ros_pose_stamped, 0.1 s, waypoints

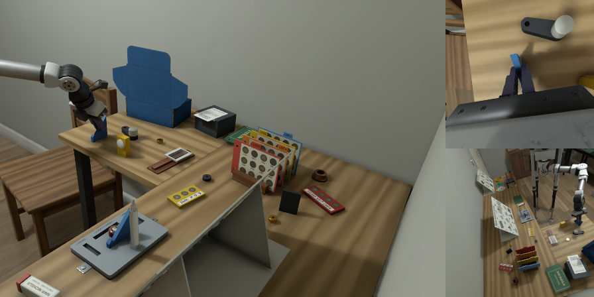R 745 379 47, 35 28 -89, 62 -79 0, 9. Base. Camera 598 -798 606, 42 77 -48, 89 -44 9
pose: {position: {x: 0.7454, y: 0.3794, z: 0.0467}, orientation: {x: -0.920, y: -0.318, z: -0.217, w: 0.075}}
gripper: {position: 0.0090}
base: {forward: 0.0000, left: 0.0000, turn_left: 0.000}

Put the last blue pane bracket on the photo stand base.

pose: {position: {x: 0.7447, y: 0.3790, z: 0.0790}, orientation: {x: -0.922, y: -0.314, z: -0.214, w: 0.075}}
gripper: {position: 0.0000}
base: {forward: -0.0001, left: -0.0003, turn_left: -0.001}
